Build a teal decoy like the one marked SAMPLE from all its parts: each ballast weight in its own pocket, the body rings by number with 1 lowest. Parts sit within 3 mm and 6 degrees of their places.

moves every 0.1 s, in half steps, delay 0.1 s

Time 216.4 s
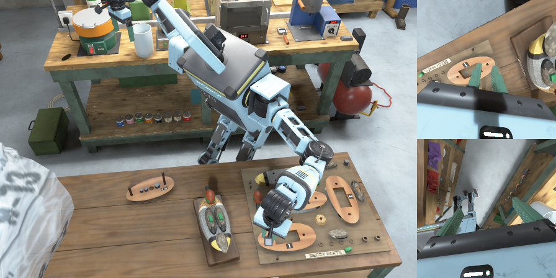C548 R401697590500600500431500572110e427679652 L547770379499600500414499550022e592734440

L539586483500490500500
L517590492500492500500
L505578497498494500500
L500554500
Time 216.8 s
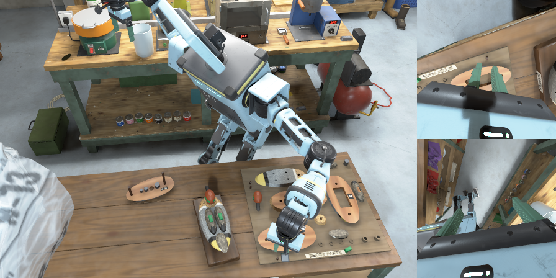C548 R401697590500600500431500572110e427679652 L556790375499600500410499543022e596739442

L500530502500498500500
L500514500
hold
hold
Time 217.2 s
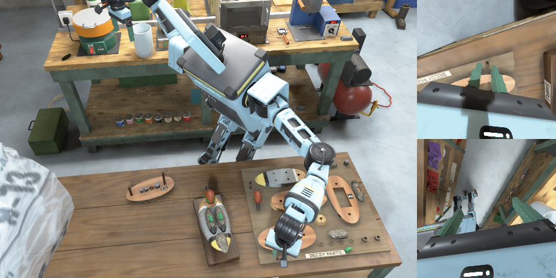C548 R401697590500600500431500572110e427679652 L556796375499600500409500541022e596740442

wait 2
L498508502
L496518501
L498522502
L500518500
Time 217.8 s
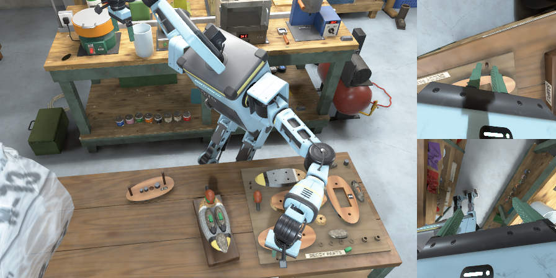C548 R401697590500600500431500572110e427679652 L556798375499600500409500541022e596740442

L500510500
L498506500
hold
L500500500
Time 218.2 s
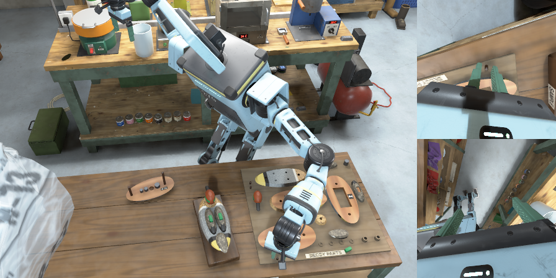C548 R401697590500600500431500572110e427679652 L555801375499600500409500541022e595741442

L500500500500500500478
hold
L500500500
hold
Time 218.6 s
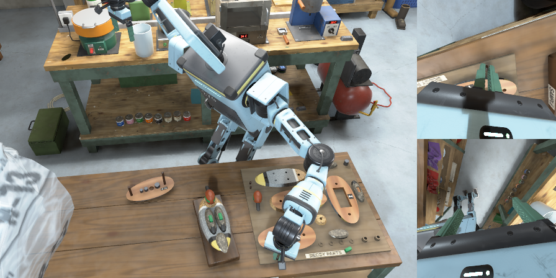C548 R401697590500600500431500572110e427679652 L555801375499600500409500541007e595741442

hold
hold
L500490500
L500476500
L500462500
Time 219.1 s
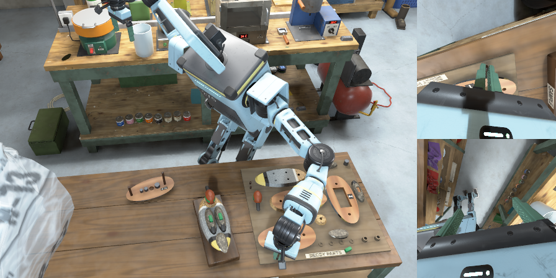C548 R401697590500600500431500572110e427679652 L555799375499600500409499541007e595741442

L500454500
L500460500
L500472500
L500486500
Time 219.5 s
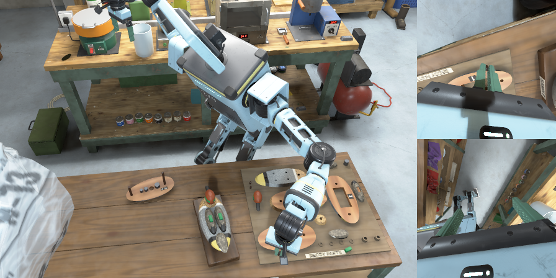C548 R401697590500600500431500572110e427679652 L555790375499600499409500541007e596739442

hold
hold
B500500501
B501497506
B502491516
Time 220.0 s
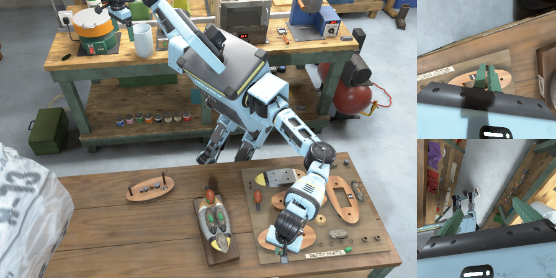C548 R401697589500600500431500572110e427679651 L556790375499600500409500541007e596739442

B504485528
B506479539
B508475548
B510471555
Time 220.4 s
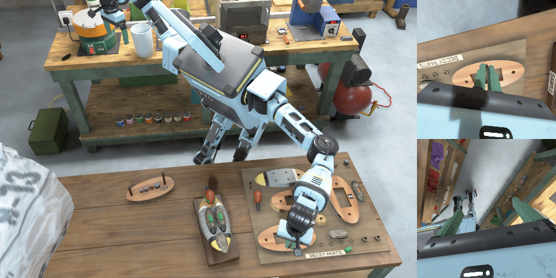C548 R392697579500600500423500564110e410679644 L571790385499600499405500530007e603739456

B511468560
B512466563
B512467564
B511467563
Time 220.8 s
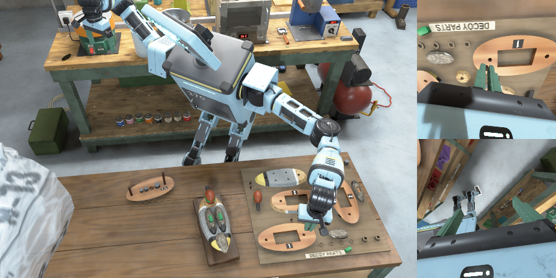C548 R380697563500600500413500550110e391679632 L588789401499600499401499514007e608739473

B510469560
B509472553
B508476546
B506480537
